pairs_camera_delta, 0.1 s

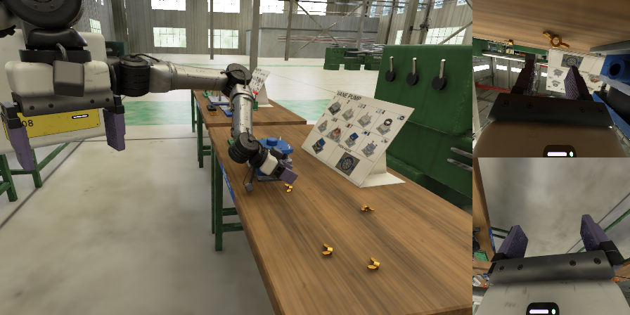R -206 -13 369, -2 93 36, -72 23 -66, 94. L 169 51 928, 85 46 25, -8 -36 93, 54. Camera 1256, 2 -93 -36

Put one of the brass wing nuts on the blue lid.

R: position x=+0 y=+0 z=+0 rotation rx=+0.0 ry=+0.1 rz=+0.0 | L: position x=-1 y=+9 z=+3
